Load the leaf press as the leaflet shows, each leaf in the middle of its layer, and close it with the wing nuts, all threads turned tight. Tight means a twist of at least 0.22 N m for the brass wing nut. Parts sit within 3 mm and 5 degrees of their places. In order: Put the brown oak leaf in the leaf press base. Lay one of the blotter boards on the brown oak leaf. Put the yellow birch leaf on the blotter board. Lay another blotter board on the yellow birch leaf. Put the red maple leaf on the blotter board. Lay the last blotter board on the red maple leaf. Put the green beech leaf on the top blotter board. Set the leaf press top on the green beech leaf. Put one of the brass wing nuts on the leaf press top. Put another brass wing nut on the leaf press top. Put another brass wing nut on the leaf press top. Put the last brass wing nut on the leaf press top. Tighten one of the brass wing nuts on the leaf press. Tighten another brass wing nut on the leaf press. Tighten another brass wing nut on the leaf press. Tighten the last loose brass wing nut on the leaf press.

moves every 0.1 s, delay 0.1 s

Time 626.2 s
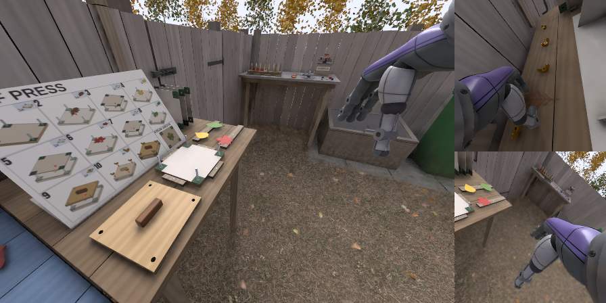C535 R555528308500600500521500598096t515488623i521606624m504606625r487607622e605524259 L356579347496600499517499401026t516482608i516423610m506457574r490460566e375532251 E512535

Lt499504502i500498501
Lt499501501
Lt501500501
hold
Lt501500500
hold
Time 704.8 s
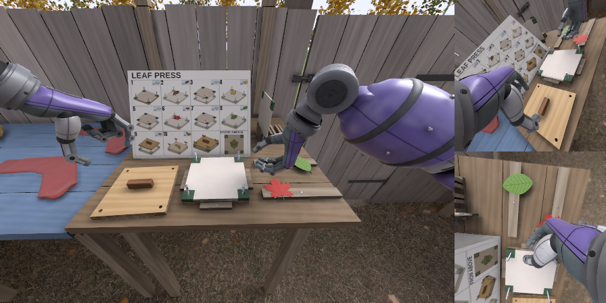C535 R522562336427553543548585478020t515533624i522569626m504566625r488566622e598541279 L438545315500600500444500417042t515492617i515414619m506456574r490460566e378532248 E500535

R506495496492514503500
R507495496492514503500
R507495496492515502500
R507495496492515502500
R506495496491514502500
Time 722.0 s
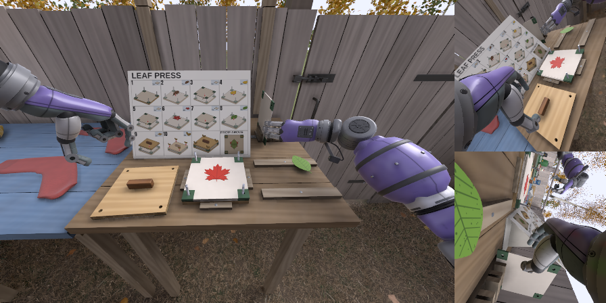C535 R541561370462531587407485466042t515519624i521575625m504575625r488576622e599564270 L438545315500600500444500417042t515492617i515414619m506456574r490460566e378532248 E500535

R500500511
R500500521
R499501524500501501500
R499501520
R500500511
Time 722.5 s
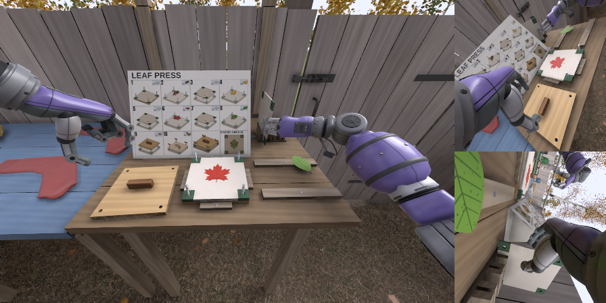C535 R541562377463531587407484466042t515519624i521575625m504575625r488576622e594563275 L438545315500600500444500417042t515492617i515414619m506456574r490460566e378532248 E500535

R500499504
hold
R500500500
Rt500508500i500493500m500492500r500493500
Rt500518500i502493501m500491500r500491500
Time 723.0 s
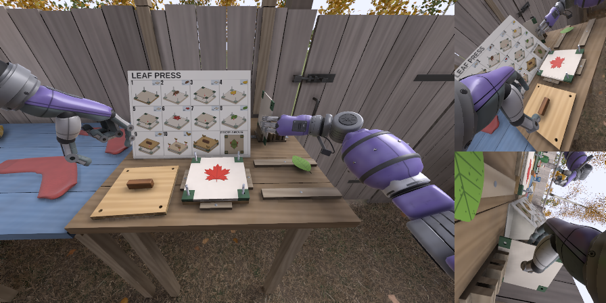C535 R541562380463531588407484467041t515519624i521575625m504575625r488575622e592562278 L438545315500600500444500417042t515492617i515414619m506456574r490460566e378532248 E500535

Rt502529493i501487498
Rt504530491i500485496
Rt505528489i499485496
Rt504518492i499486495
Rt505523486i499485494
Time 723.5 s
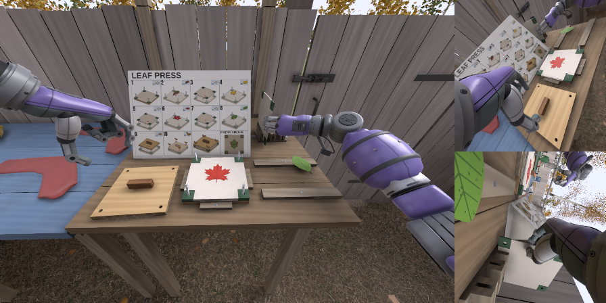C535 R540562380463531588407484467000t518552618i522563625m504566625r488567622e592562277 L438545315500600500444500417042t515492617i515414619m506456574r490460566e378532248 E500535

Rt506526482i499485494
Rt506527479r499499499
Rt505524480i498483494r499497498
Rt505523481i498481493m500497499r500494498
Rt505522482m500495498r501492498
hold
R500499500
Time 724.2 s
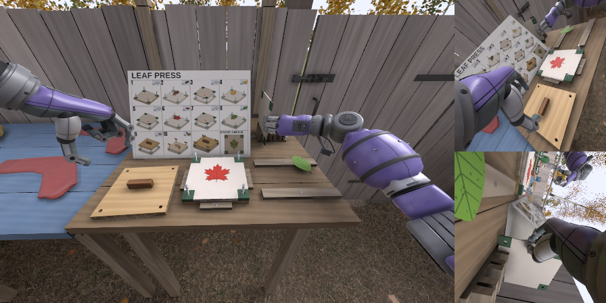C535 R541562380463531588407484466000t519556617i523565625m504567625r487568621e592562278 L438545315500600500444500417042t515492617i515414619m506456574r490460566e378532248 E500535

R500493500
R500486499
R500481497
R500482494
R500483488
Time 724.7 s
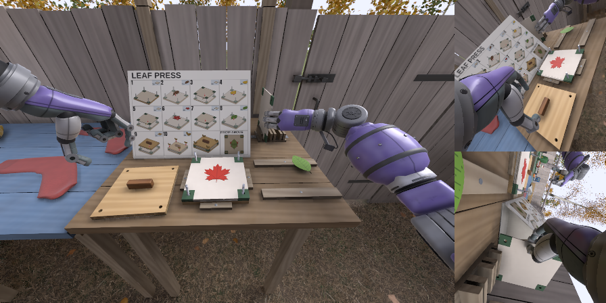C535 R541556379463531587407484466000t519556616i523565625m504567625r487568622e593560278 L438545315500600500444500417042t515492617i515414619m506456574r490460566e378532248 E500535

R501485480
R501489469
R501494460
R501496452
R501496449
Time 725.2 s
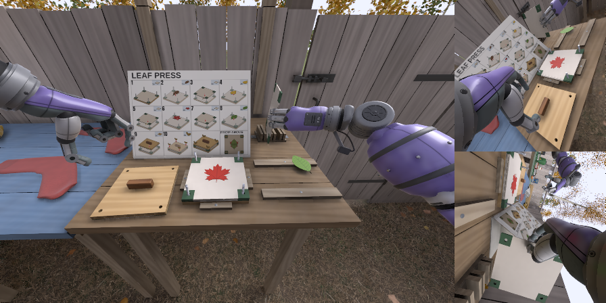C535 R541550367464531588407484467000t520557616i523566625m504566625r488566621e603559268 L438545315500600500444500417042t515492617i515414619m506456574r490460566e378532248 E500535

R501496447
R501496448501499500500
R500496456502497499500
R500497466504495496500
R499498479507493493500
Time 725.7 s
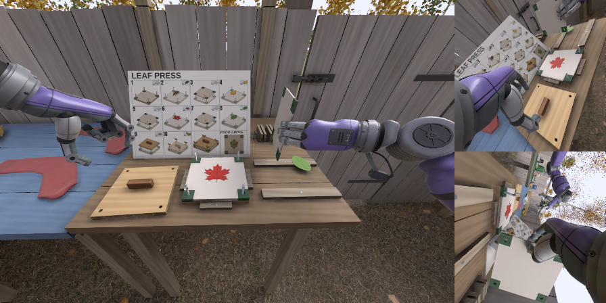C535 R541548340463530588407485466000t520557616i523566625m504566625r488566621e618555247 L438545315500600500444500417042t515492617i515414619m506456574r490460566e378532248 E500535

R499498489510491491500
R498498494511490490500
R498499496511489489500
R498499496511489489500
R498498496511490489500
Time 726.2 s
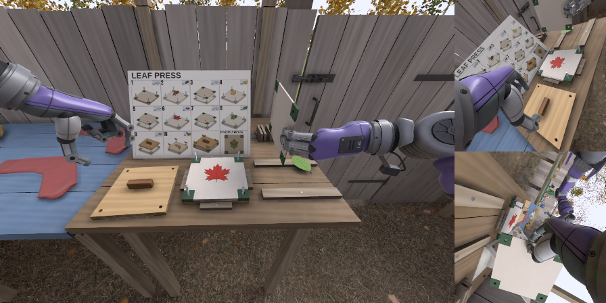C535 R540547332451521585415511449000t520557616i523566625m504566625r488566621e619554245 L438545315500600500444500417042t515492617i515414619m506456574r490460566e378532248 E500535

R498498496511490490500
R498498495511490490500
R498498495511490489500
R498498496511490489500
R498498496510489489500
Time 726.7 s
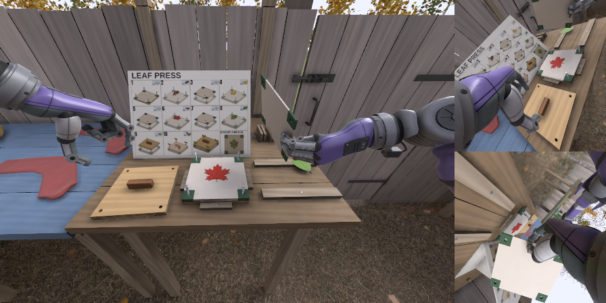C535 R538545330440515578430538439000t520557616i523566625m504566625r488566621e617554249 L438545315500600500444500417042t515492617i515414619m506456574r490460566e378532248 E500535

R498497496510489489500
R498498496511490490500
R497498496511490490500
R497497495511490490500
R497497496511490489500
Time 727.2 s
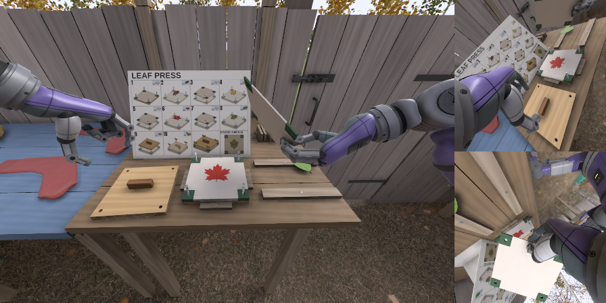C535 R537544327428514568453562437000t520557616i523566625m504566625r488566621e615553254 L438545315500600500444500417042t515492617i515414619m506456574r490460566e378532248 E500535

R496500497511490489500
R493501499511490489500
R490503502511490490500
R487505504510490490500
R484508505511489489500
